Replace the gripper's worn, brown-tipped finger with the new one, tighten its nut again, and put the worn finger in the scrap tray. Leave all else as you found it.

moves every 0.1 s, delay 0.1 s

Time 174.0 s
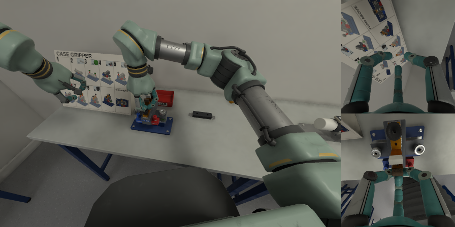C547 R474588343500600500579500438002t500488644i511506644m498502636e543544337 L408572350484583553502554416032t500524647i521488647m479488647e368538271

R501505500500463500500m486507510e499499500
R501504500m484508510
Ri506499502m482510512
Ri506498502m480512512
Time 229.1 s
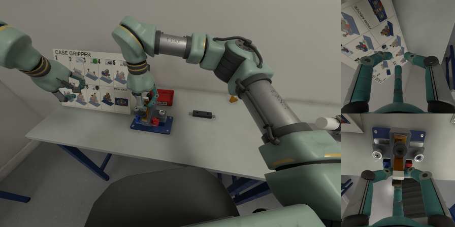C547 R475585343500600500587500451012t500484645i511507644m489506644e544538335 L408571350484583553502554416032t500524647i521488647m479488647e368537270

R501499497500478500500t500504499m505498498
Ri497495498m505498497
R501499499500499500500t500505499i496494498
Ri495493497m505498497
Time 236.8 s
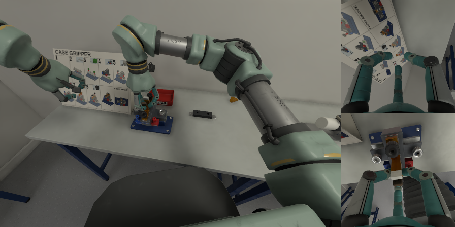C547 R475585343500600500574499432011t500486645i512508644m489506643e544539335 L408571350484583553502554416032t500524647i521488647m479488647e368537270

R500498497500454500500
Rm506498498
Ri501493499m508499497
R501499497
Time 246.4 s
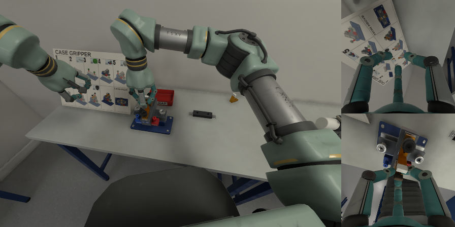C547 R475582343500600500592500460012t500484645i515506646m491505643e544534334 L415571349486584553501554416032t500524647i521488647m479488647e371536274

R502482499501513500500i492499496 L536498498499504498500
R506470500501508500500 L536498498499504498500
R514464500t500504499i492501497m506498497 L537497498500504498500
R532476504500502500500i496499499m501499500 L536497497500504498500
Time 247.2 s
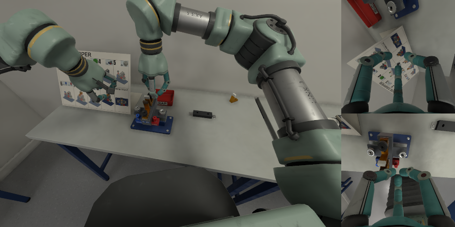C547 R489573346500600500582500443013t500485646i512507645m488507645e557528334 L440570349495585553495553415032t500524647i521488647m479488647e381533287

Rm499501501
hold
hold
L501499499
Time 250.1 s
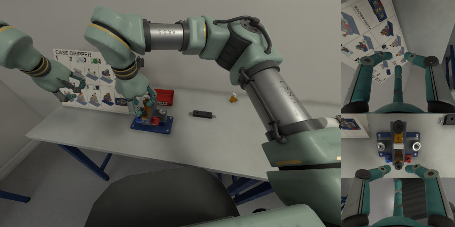C547 R473579335504598521577511438038t500473647i523513646m477513647e541527332 L408571350484583553502554416032t500524647i521488647m479488647e369535270

R502517502
R502513501
R502510501
R502509501
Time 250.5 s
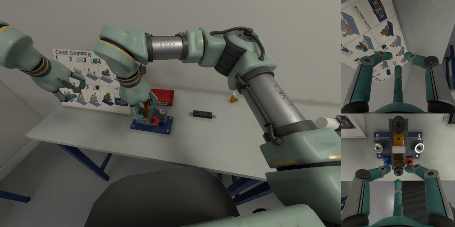C547 R474585336504598520577510438038t500473647i523513646m477513647e541532333 L408571350484583553502554416032t500524647i521488647m479488647e369535270

R502506501
hold
hold
hold
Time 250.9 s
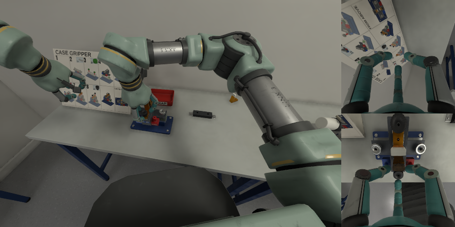C547 R474588337504598520577510438038t500473647i523513646m477513647e541534334 L408571350484583553502554416032t500524647i521488647m479488647e369535270

Rt500504500i497498500m504498500
R501498498t500505500i492495500m505497500
Rt500505500i496498500
Rt500505500i496498500m505497500
Rt500505500i497498500m504498500
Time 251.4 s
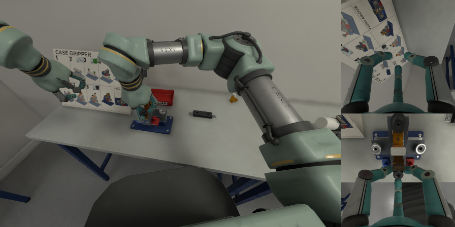C547 R474588337504598520577510438028t500477647i518510647m481511647e541534334 L408571350484583553502554416032t500524647i521488647m479488647e369535270

Rt500501500i498499500m503499499
Rt500504498i493496497m507496497
Rt500501499i498499499m502499499
Rt500505499i494497498m506496498
Rt500507498i491495496m509495496
Rm510494495
hold
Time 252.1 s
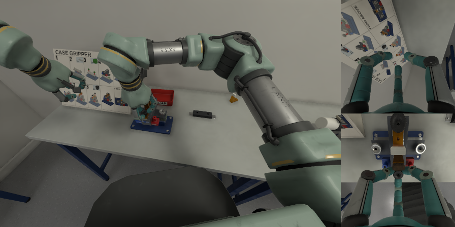C547 R474588337504598520577510438019t500483646i516509646m486508646e541534334 L408571350484583553502554416032t500524647i521488647m479488647e369535270

Rt500506497
Ri491495495
R501498500499500501500t500504498i494497497m506497497
R501498501498500501500
R502497503497500501500
R502496503496500501500
R502496504496500501500
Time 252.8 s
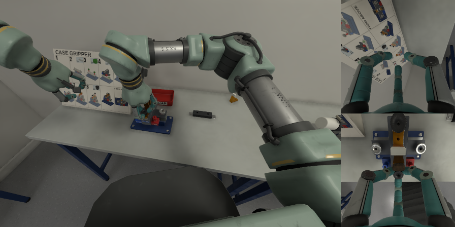C547 R474588338503598518577509437019t500483646i516509646m485509646e542534334 L408571350484583553502554416032t500524647i521488647m479488647e369535270

R502496505495500501500
R502496505495500501500
R502496504494500501500
R502496503495500501500
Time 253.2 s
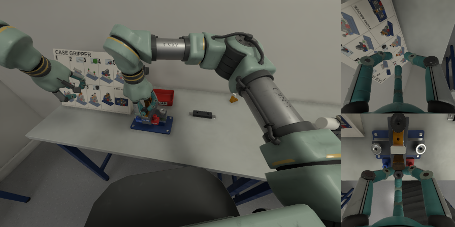C547 R474587340502599512577506437019t500482646i516509646m486509646e543535334 L408571350484583553502554416032t500524647i521488647m479488647e369535270

R502497503495500502500
R502497503495500502500t500505498i492496497m507496497
R502497503495500501500t500506498i491496496m508496496
R502498503496500501500i490495496m509495496
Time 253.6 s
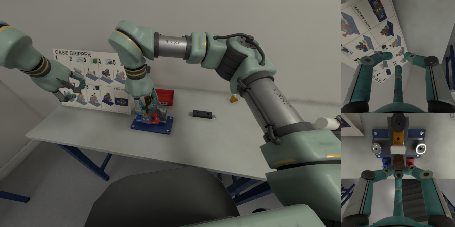C547 R474586341500600505577503437019t500482646i516509646m486509646e544536335 L408571350484583553502554416032t500524647i521488647m479488647e368535270

R502498502497500500500t500507497
R502498501497500501500
R502498501
hold
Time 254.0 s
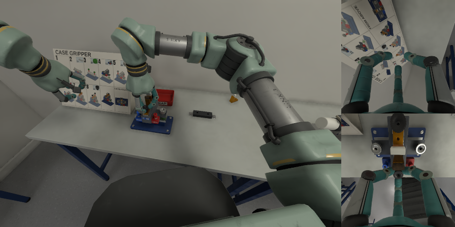C547 R475586342500600500577500436019t500483646i515509646m485509646e544536335 L408571350484583553502554416032t500524647i521488647m479488647e369535270

hold
Rt500505498i492496496m509496496
Rt500506497i491495495m510495495
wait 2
R501499500500497500500i492495496
R501499499500491500500
R502499499500473500500
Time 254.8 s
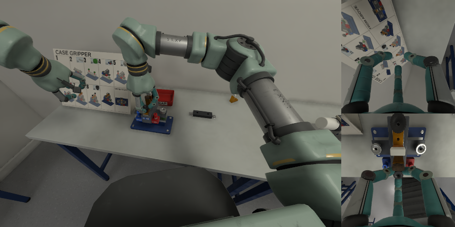C547 R475586342499600500578500437019t500483646i515509646m485509646e545536335 L408571350484583553502554416032t500524647i521488647m479488647e369535270

R502499499500457500500
R502498500500463500500
R501499500500480500500
hold
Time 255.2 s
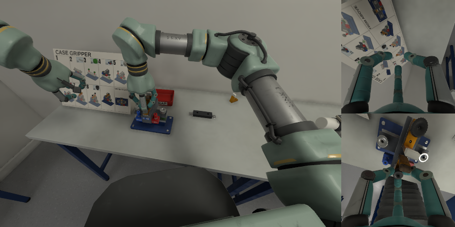C547 R475586342500600499596500472019t500483646i515509646m485508646e545534335 L408571350484583553502554416032t500524647i521488647m479488647e369535270

hold
Rm511497495
Rt500505498i494496497m508498496
R502498499501505500500t500502499i498499499m503499499
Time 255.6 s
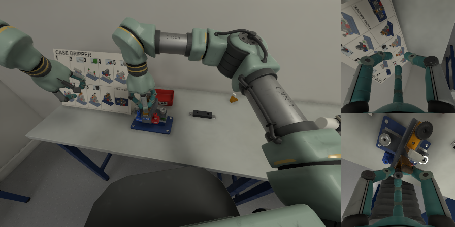C547 R475586342500600499597500477019t500483646i515509646m485508646e545533335 L408571350484583553502554416032t500524647i521488647m479488647e369535270

R502498499501512500500t500499500i501500500m499500500
R502498499500531500500t500498500i502501500m498501500
R501499499500549501500t500498500i502501500e497514503
R501499499500561501500
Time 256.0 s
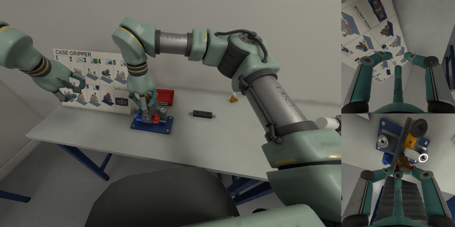C547 R475586342500600500593500462022t500481646i516509646m483510647e545534334 L408571350484583553502554416032t500524647i521488647m479488647e369535270

R501499499500561500500i501501500
R501499499500543500500
hold
R501499499500506500500
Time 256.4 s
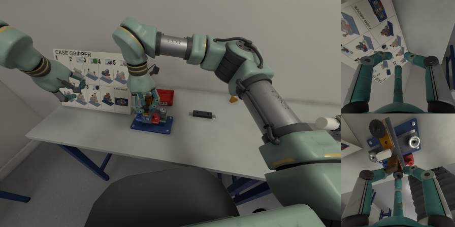C547 R475586342500600500546500411025t500480646i517510646m482510647e544538335 L408571350484583553502554416032t500524647i521488647m479488647e368535270

hold
hold
R501499498500498500500t500503501i498498501m503499500
R501499498500497500500t500501500i497498499m504498499
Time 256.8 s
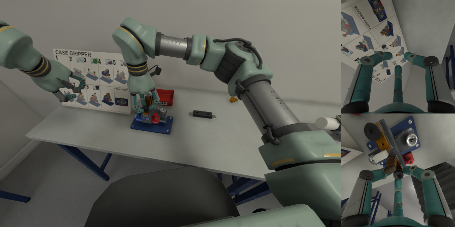C547 R475586343500600500541500409025t500480646i517511646m482510647e544539335 L408571350484583553502554416032t500524647i521488647m479488647e369535270

R501499498500494500500t500505498i493495497m508496496
R502499499500488500500i493496496m508496496
R502499499500471500500t500503498i495497497m506497497
R502498499500452500500m505498498
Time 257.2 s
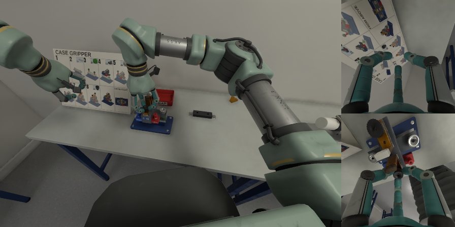C547 R475586342500600500551500414020t500482646i516509646m484508646e544538335 L408571350484583553502554416032t500524647i521488647m479488647e369535270

R501498500500439500500i496497498e499491498
R501498500500439501500m507498498
R501498499500457501500t500504499i495496498m508498497
Rt500505498i494495497m509497496
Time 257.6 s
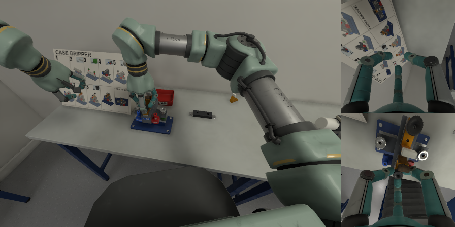C547 R475586342500600499594500467021t500482645i515509646m483508646e545535335 L408571350484583553502554416032t500524647i521488647m479488647e369535270

R502498499501494500500
hold
hold
R501498499500505500500t500504498i495497497m507498497
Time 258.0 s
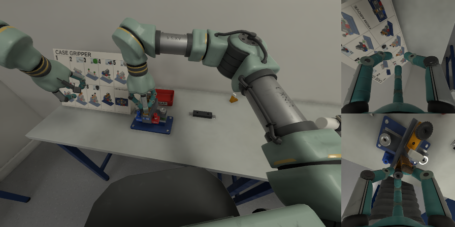C547 R475586342500600500597500477020t500482645i516509646m484508646e545534334 L408571350484583553502554416032t500524647i521488647m479488647e369535270

R501498499500513500500t500501499i498499499m502499499
R501498499500532500500t500499500i501500500m499500500
R501498499500549500500t500498500i501501500m499500500
R501499499500561500500t500499500
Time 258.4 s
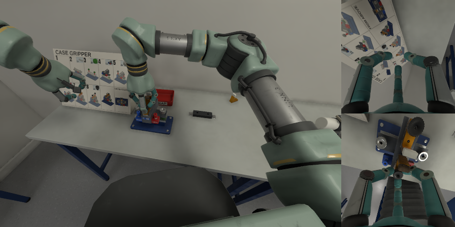C547 R475586342500600500589500455022t500481645i516509646m483509646e545534335 L408571350484583553502554416032t500524647i521488647m479488647e369535270

R501499499500561500500
R501499499500543500500
hold
hold
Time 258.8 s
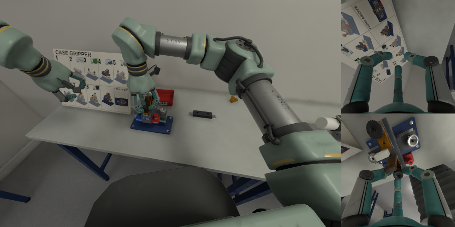C547 R475586342500600500544500410024t500480645i517510646m483509646e544538335 L408571350484583553502554416032t500524647i521488647m479488647e369535270

R502499499500501500500
hold
hold
R501499499500499500500t500501501i498499501m500501500
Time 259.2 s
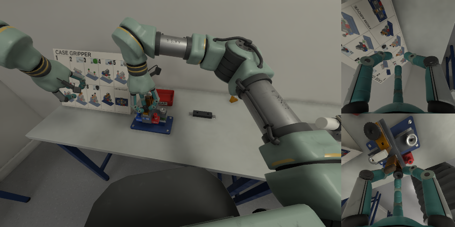C547 R475586342500600500542500409024t500480645i517510646m482509646e544538335 L408571350484583553502554416032t500524647i521488647m479488647e369536270

R501499499500497500500t500500501i498499499m503499499
R501499499500494501500t500503499i494497497m507497497
R501499499500488501500t500505498i492495496m510495496e500502500
R501499499501471500500
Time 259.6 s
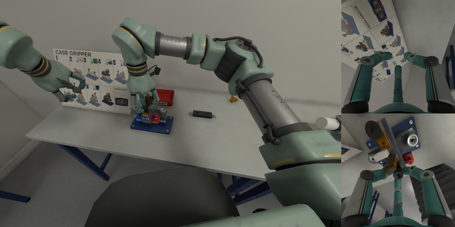C547 R475586342500600500545500410022t500481646i516509646m483509646e544538335 L408571350484583553502554416032t500524647i521488647m479488647e369535270

R501498499501452500500t500505498i492495497m509496496
R501498499500439500500
R501498500500439500500e499493499
R501498500500457500500
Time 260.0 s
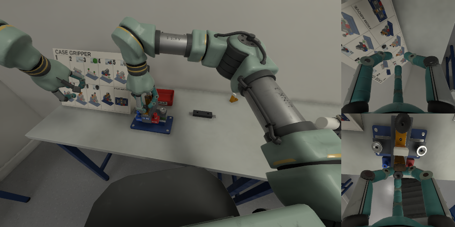C547 R475586342500600500587500451019t500482645i515509646m484508646e545535335 L408571350484583553502554416032t500524647i521488647m479488647e369535270

Rm510497496
R502499499500494501500i493495496
hold
hold
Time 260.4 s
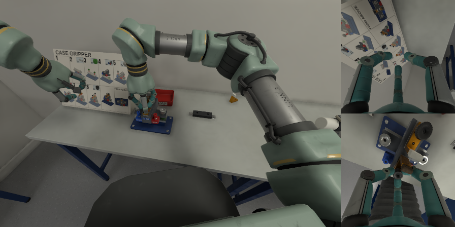C547 R475586342500600500597500477019t500482645i514509646m484508646e545534335 L408571350484583553502554416032t500524647i521488647m479488647e369536270

R501498499500505500500t500503499i495496497m507498497
R501498499500513500500t500501499i498499499m503499499
R501498499500531500500t500499500i501501500m499500500
R501498499500549500500t500498500i501501500m498500500
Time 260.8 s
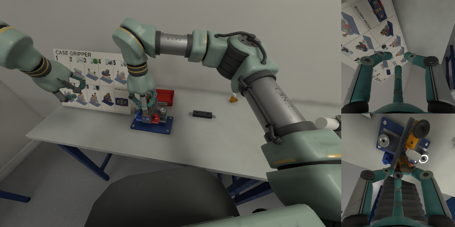C547 R475586342499600500595500468020t500482645i515509646m484509646e545535335 L408571350484583553502554416032t500524647i521488647m479488647e369536270

R501499499500561500500t500499500m499500500
R501499499500561500500
R501499499500543500500t500501500
R501499499500522500500
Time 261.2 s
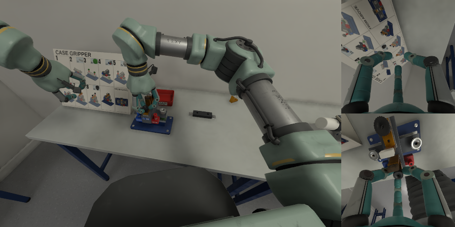C547 R475586342500600500551500414023t500480645i516509646m482509646e544538335 L408571350484583553502554416032t500524647i521488647m479488647e369536270

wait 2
Rm500499499
Rt500501501i501501501m503499500
R501499499500498500500t500501500i498499499m504499499
R501499499500497500500t500504498i493496497m508497497
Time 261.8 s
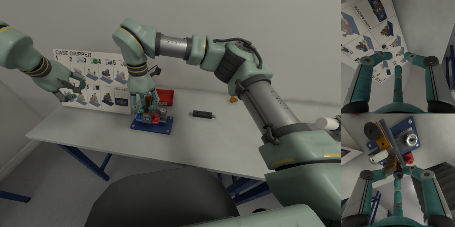C547 R475586342500600500542500409023t500481646i517510646m482509646e544539335 L408571350484583553502554416032t500524647i521488647m479488647e369536270

R502499499500494500500t500503498i494496497m506497497
R502499499500489500500t500502499i496497498m504498498
R502498499500471500500i495497498m505498498
R501498499500452500500
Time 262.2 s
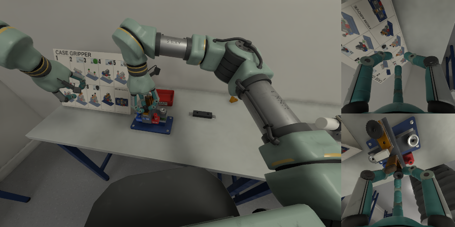C547 R475586342500600500548500412021t500482645i516509646m483508646e544538335 L408571350484583553502554416032t500524647i521488647m479488647e369536270

R501498499501439501500m506499498e500491498
R501499499500439501500t500503499
R502498499500457501500t500504498i495496497m508498497
R502498499500478500500i494495497
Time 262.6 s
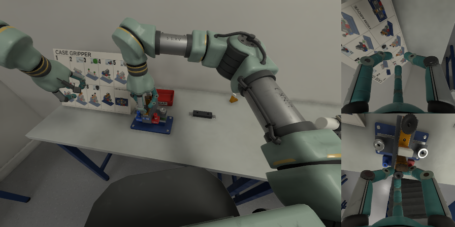C547 R475586342499600500591500459021t500482645i515510646m483508646e545534335 L408571350484583553502554416032t500524647i521488647m479488647e369535270

Ri495496497
Rt500502499i497497498m506499498
hold
R501498499500501500500i498498499m504500499
R501498499500506500500t500501500i499499500m502500500
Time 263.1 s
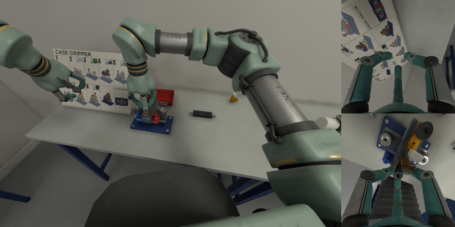C547 R475586342500600500597500478021t500482645i515509645m484508646e545533334 L408571350484583553502554416032t500524647i521488647m479488647e369535270

R501498499500513500500t500499500i500501500m499500500
R501498499500531500500i501500500m499500500
R501499499500549500500
R501499499500561500500e497515503
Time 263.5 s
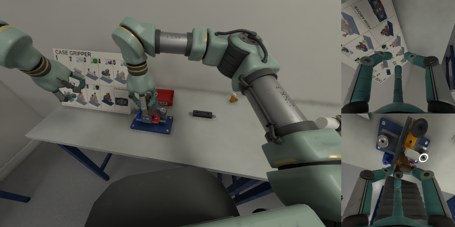C547 R475586342500600500593500462023t500481646i517510646m482508646e545534334 L408571350484583553502554416032t500524647i521488647m479488647e369535270

R501499499500561500500
R501499499500543500500
hold
hold
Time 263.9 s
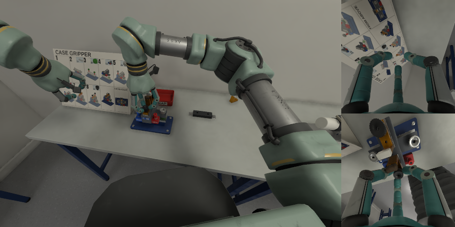C547 R475586342500600500546500411023t500481645i517509646m482508646e544538335 L408571350484583553502554416032t500524647i521488647m479488647e369535270

hold
R501499499501500500500
hold
hold
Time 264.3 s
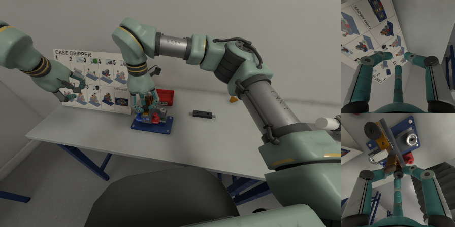C547 R475586342500600500542500409023t500481645i517509646m482508646e544538335 L408571350484583553502554416032t500524647i521488647m479488647e369535270

R502498499500499500500t500501501i498499501m503500500
R502499498500498500500t500500501i498499499m504500499
R502499499500495500500t500503499i494497497m507497497
R501499499500488500500t500504498i493496496m508497496
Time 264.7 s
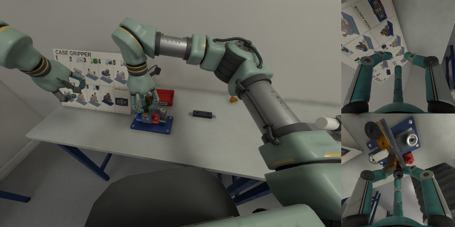C547 R475586342500600500543500410022t500481646i516509646m483509646e544538335 L408571350484583553502554416032t500524647i521488647m479488647e369535270

R501499499500470500500t500501499i497499499m504499498
R501498499500452500500t500501499i496498498m505499498
R501498499500439500500i496497498
R501498499500439500500t500503499m506498498e500492498
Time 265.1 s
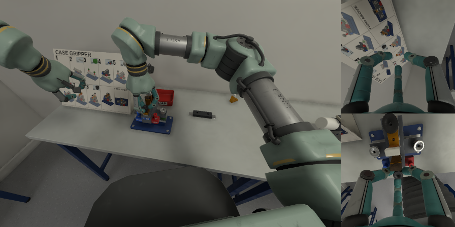C547 R475586342500600500575500434021t500482645i515509645m484508646e544536335 L408571350484583553502554416032t500524647i521488647m479488647e369535270

R501498499500457501500i495496497m507498497
R502499499500479501500t500504499i494495497m508497497
Ri493495496m508497496
R501498499500499500500t500504498
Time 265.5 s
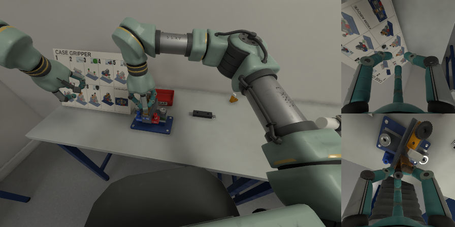C547 R475586342499600500597500477020t500482645i515509645m484508646e545534334 L408571350484583553502554416032t500524647i521488647m479488647e369535270

Ri493496497
hold
R501498499500501500500t500503499i495497498m506498498
R501498499500505500500t500501500i498499499m502499499
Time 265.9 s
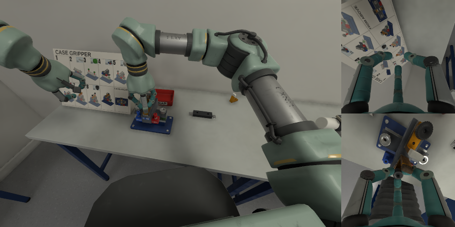C547 R475586342500600500597500477020t500482645i515509645m484508645e545534334 L408571350484583553502554416032t500524647i521488647m479488647e369535270

R501498499500513500500t500499500i501500500m499500500
R501498499500531500500t500499500m499500500
R501499499500549500500
R501499499500561500500
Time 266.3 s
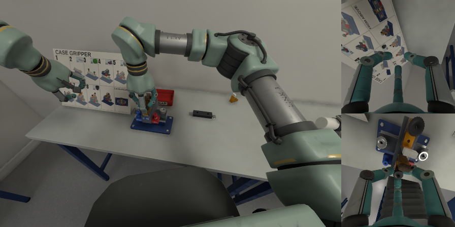C547 R475586342500600500589500455023t500481646i517509646m483509646e545534335 L408571350484583553502554416032t500524647i521488647m479488647e369535270

R501499499500561500500
R501499499500543500500
hold
Ri499501499m501500499
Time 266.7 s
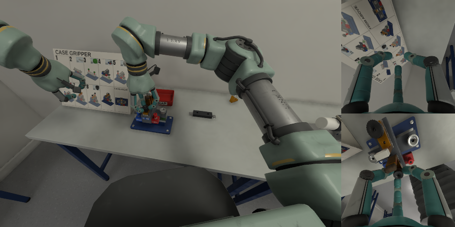C547 R475586342500600500544500410023t500481646i517509646m482508646e544537335 L408571350484583553502554416032t500524647i521488647m479488647e369535270

hold
Ri498501499
Rt500502501i501502501m499502501
Rt500501500i498500500m502500500
R502499498500498500500t500504499i494497498m507497498
R502499498500495500500t500502499i495497498m506497498
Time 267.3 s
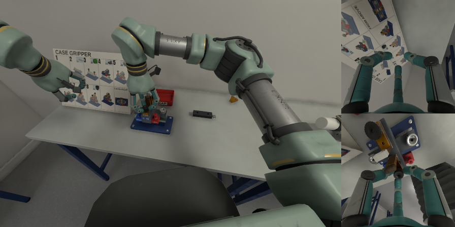C547 R475586342500600500542500409023t500482646i518510646m483510646e544538335 L408571350484583553502554416032t500524647i521488647m479488647e369535270

R502499498500488500500t500504499i495496498m506497498
R501498499500470500500t500504498i495497498e500497499
R501498499500452500500m505499498
R501499499500439500500i496497498
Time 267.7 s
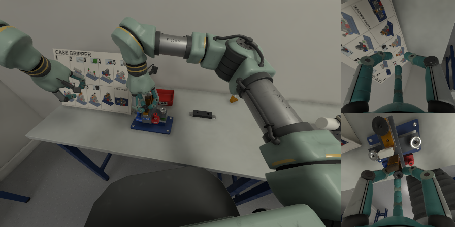C547 R475586342500600500556500417021t500482646i516509645m484508646e544537335 L408571350484583553502554416032t500524647i521488647m479488647e369535270

R502499499500439501500i495496498m506498497
R502498499500457501500t500504498m507498497
R502498499500479501500t500505498i494495497m508497497
Rt500505498m507498497
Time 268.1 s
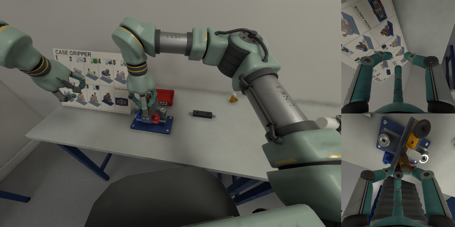C547 R475586342500600500597500475020t500482645i516509646m484508645e545533334 L408571350484583553502554416032t500524647i521488647m479488647e369535270

hold
hold
R501498499500505500500t500502499i497498499m503499499
R501498499500513500500t500500499i500500501m501500500
R501498499500531500500t500499500i501501500m499501500e497509502
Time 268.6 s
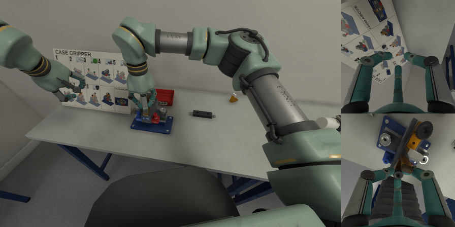C547 R475586342499600500597500476020t500482646i516509645m484508646e545533334 L408571350484583553502554416032t500524647i521488647m479488647e369535270

R501499499500549500500t500499500
R501499499500561500500
R501499499500561500500
R501499499500543500500
